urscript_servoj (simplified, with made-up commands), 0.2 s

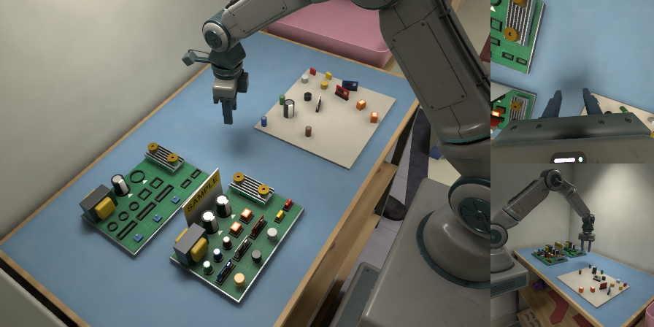R joints 16 39 12 90 -8 50 -25, 627 -75 110, 4 1 -100, 39 -92 0, 41. Torso joints 459. Base. Camera 164 503 774, 39 -52 -76, -84 -54 -6
servoj([0.2763, 0.6841, 0.2011, 1.5694, -0.1428, 0.8672, -0.4346])
rq_move(160)
set_torso([0.459])
set_base([0.000, 0.000, 0.0000])

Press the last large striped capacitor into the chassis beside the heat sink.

servoj([0.3521, 0.6600, 0.1674, 1.6214, -0.1252, 0.8509, -0.4387])
set_base([0.000, 0.000, 0.0001])
